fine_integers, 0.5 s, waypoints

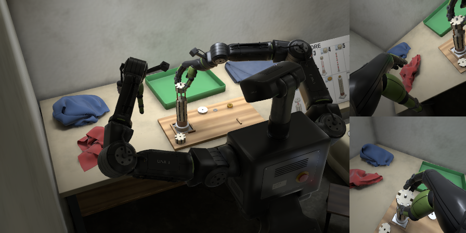R 522 125 247, -6 49 -87, 99 12 1, 38, tips 15 20 124, 24 73 125, 5 73 125, -10 42 56, -22 42 51. L 378 354 327, 0 0 -100, -100 0 0, 96, tips 15 12 123, 21 -106 124, 4 -106 125, -13 -107 122, -28 -104 102. Base. Camera -787 631 1180, 74 -27 -62, -37 -93 -4
52183,12466,24680,-17944,-20371,-4846,3800,1505,1981,12424,2379,7296,12515,517,7267,12493,-977,4244,5643,-2198,4225,5118,37799,35410,32712,22206,-22181,17,9600,1503,1195,12310,2112,-10563,12425,401,-10616,12531,-1256,-10692,12153,-2816,-10435,10223,0,0,0

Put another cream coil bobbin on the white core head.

52212,12442,20448,-17960,-20364,-4844,2305,1805,5381,11324,2079,5396,12015,617,5567,11993,-989,4173,5655,-2142,4141,5186,37763,35411,32722,22215,-22188,13,9600,1500,1194,12310,2112,-10563,12425,401,-10616,12531,-1257,-10692,12153,-2817,-10435,10224,0,8,1
